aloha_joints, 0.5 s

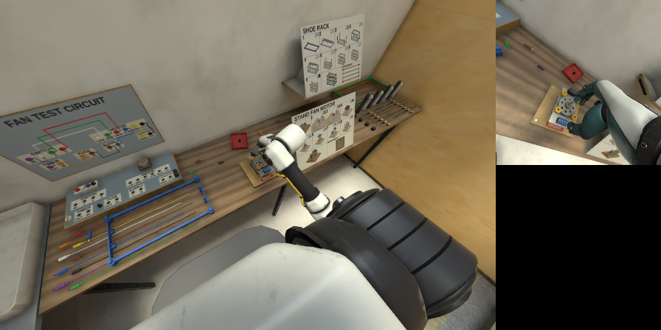R joints -5 26 129 16 -85 21, 398 -311 1000, 0 0 -100, 99 -10 0, 44, tips 15 17 124, 24 76 125, 7 76 125, -10 40 66, -22 39 59. Torso joints 459. Base. Head -29 55. Camera 53 -37 1553, 50 -28 -82, -49 -87 0
[-0.084, 0.458, 2.246, 0.276, -1.490, 0.365, 0.46, 0.015, 0.017, 0.124, 0.024, 0.076, 0.125, 0.007, 0.076, 0.125, -0.010, 0.040, 0.066, -0.022, 0.039, 0.059, 0.459, 0.000, 0.000, 0.000, -0.507, 0.958]

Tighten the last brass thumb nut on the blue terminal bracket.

[-0.100, 0.606, 2.345, 0.379, -1.541, 0.491, 0.46, 0.015, 0.017, 0.124, 0.024, 0.076, 0.125, 0.007, 0.076, 0.125, -0.010, 0.040, 0.066, -0.022, 0.040, 0.059, 0.459, 0.000, 0.000, 0.000, -0.508, 0.958]
